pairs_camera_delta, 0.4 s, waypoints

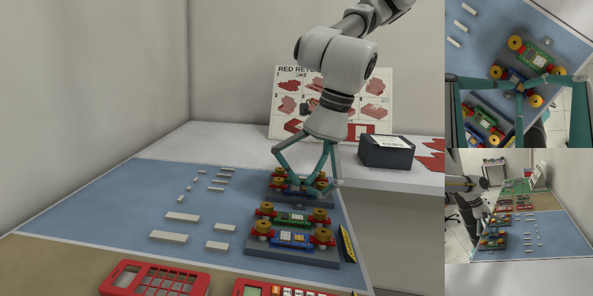R 171 103 648, -20 89 41, 97 25 -7, 21, tips 0 -16 167, 14 9 168, -15 10 168. Base. Camera 298, 2 -95 -30

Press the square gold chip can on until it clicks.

position x=-1 y=-3 z=-1 grip=-1 thumb thumb_x=+0 thumb_y=+0 thumb_z=+0 index index_x=+0 index_y=+0 index_z=+0 middle middle_x=+0 middle_y=-1 middle_z=+0 | base forward=+0 left=+0 turn_left=+0.0
